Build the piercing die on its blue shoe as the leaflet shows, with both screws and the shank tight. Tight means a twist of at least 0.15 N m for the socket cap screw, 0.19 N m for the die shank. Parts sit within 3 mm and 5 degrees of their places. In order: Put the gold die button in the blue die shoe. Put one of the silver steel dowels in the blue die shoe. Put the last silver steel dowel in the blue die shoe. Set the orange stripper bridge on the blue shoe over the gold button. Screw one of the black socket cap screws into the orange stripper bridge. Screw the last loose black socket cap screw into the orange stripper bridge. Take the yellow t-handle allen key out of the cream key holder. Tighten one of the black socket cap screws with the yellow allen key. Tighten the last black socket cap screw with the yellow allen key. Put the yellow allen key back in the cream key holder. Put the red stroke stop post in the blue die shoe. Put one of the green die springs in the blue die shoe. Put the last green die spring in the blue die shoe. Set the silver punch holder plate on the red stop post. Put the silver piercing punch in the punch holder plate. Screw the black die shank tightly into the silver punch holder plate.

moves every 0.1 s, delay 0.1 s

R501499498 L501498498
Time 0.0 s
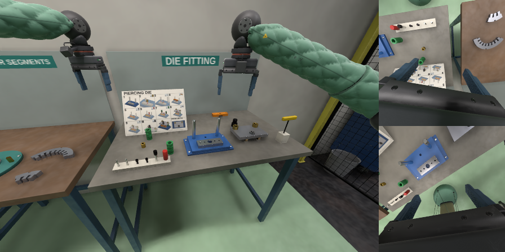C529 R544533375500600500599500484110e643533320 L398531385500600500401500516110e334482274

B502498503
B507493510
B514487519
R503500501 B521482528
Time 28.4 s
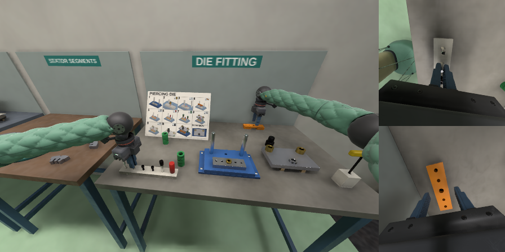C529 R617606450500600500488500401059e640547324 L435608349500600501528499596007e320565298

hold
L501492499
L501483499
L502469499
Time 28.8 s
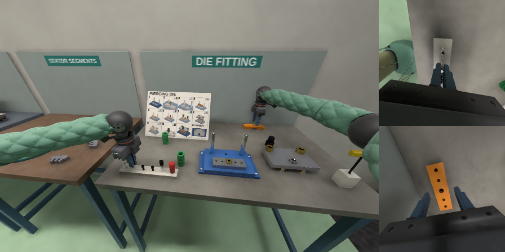C529 R617606450500600500488500401059e640547324 L435606349500600501528499596007e320565298

L504457498e506489513
L513451499e514489525
L524453499e523489537
L539467500499500501500
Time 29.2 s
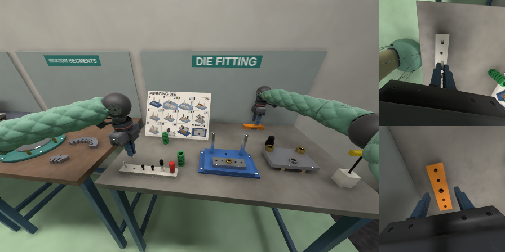C529 R618605450500600500488500401059e640547324 L438588349500600501528499596007e322560303

L551480500
L556493500
L558498500
L557501499e549501549
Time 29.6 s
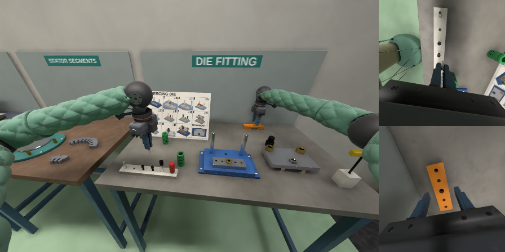C529 R617606450500600500487500401059e640547324 L459582349499600500528500596007e338558324

Re491504506 L558501498e550491545
Re490505506 L558501498e550484540
L558501499e552489538
L559501500
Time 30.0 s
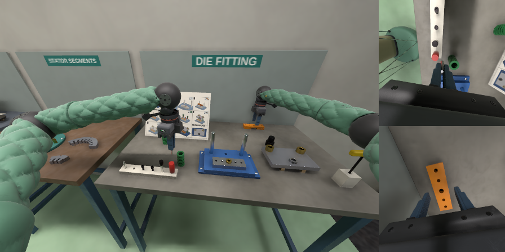C529 R617605449500600500487500401059e640547323 L483583349499600500528500596007e358554343

L556501501
L557501500
L556502499
L555501499e556500522
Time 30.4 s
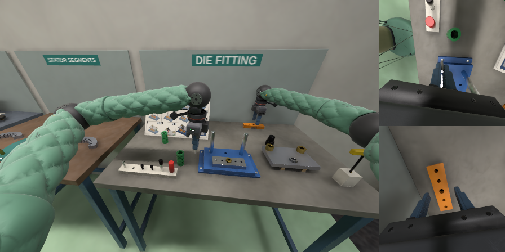C529 R617605449500600500488500401059e640546323 L510583350499600500528500596007e388551360

L556501500
L557501500
L556502500
L553501500
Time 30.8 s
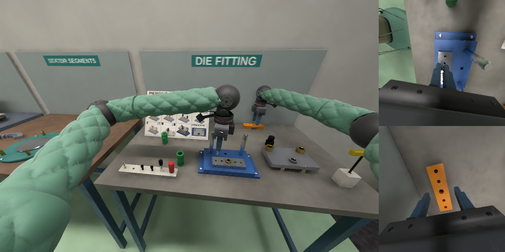C529 R617606449500600500488500401059e639547323 L531585350499600500528501596007e406550366

L548503500
L533511499e533506504
L517518499e516511502
L505516500
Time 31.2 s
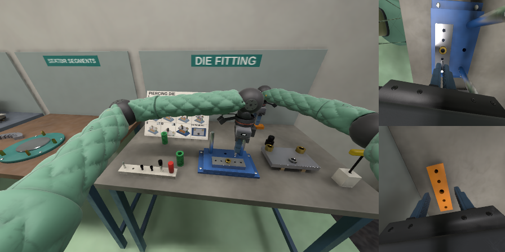C529 R616606449500600500488500401059e639546323 L549589350499600500528500596007e426551369

L500511500
L499505499
hold
L499499499
